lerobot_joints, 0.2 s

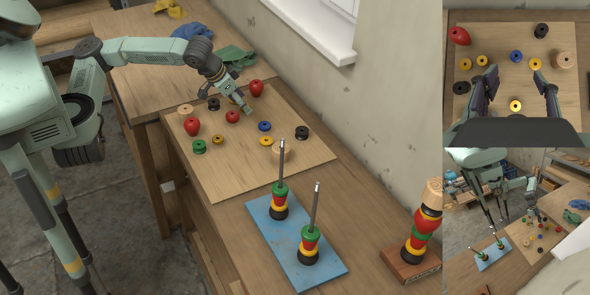R joints -74 93 75 125 101 80 132, 722 60 143, 50 -5 -86, -9 -100 0, 68. Torso joints 595. Base. Camera 217 -881 953, 30 67 -68, 89 -46 -6
{"j1.pos": -73.6, "j2.pos": 93.4, "j3.pos": 74.9, "j4.pos": 125.5, "j5.pos": 100.8, "j6.pos": 79.7, "j7.pos": 131.6, "grip.pos": 57, "t1.pos": 595.2, "forward.pos": 0.0, "left.pos": 0.0, "turn_left.pos": 0.0}

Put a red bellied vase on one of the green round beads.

{"j1.pos": -75.1, "j2.pos": 91.4, "j3.pos": 75.9, "j4.pos": 118.5, "j5.pos": 101.3, "j6.pos": 78.0, "j7.pos": 140.3, "grip.pos": 57, "t1.pos": 597.0, "forward.pos": -0.1, "left.pos": -0.1, "turn_left.pos": 0.0}
